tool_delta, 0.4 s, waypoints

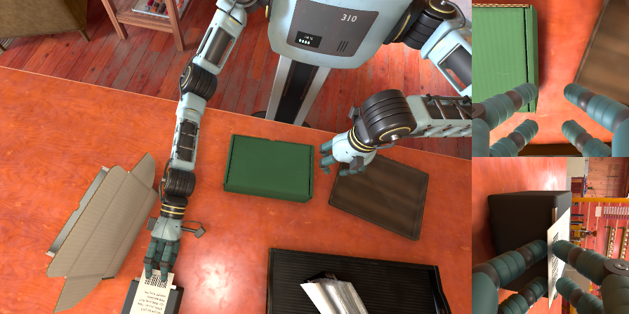R -174 668 -23, -19 26 -95, -5 -97 -26, 3, tips 19 -9 131, 19 10 131, -19 12 131, -19 -10 131. L 257 571 222, 0 100 0, 99 0 -14, 21, tips 19 19 131, 19 -19 131, -19 -19 131, -19 18 131. Base. Camera 744, 2 92 39, 100 -2 0

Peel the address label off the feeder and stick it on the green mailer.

R500505498500500500497t500504500i500498499m500495501r500505500 L500500500500500500499t500500501i500500500m500500500r500500500 B500500500
